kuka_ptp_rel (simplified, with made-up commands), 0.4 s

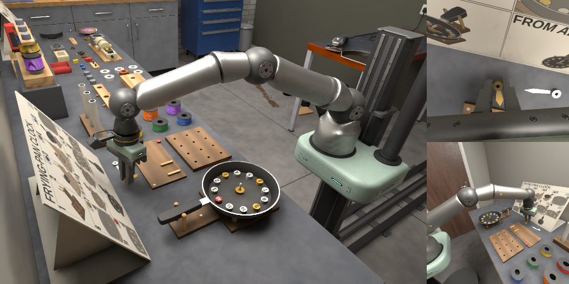R joints 17 60 9 46 -5 68 -28, 750 -152 30, 10 3 -99, 30 -95 0, 15. Torso joints 450. Camera 915 482 600, -48 -67 -57, -84 54 6

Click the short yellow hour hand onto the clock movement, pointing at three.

PTP_REL {A1 2.54, A2 -13.48, A3 6.49, A4 21.39, A5 -2.80, A6 -6.18, A7 -11.82}
GRIP(0.0)
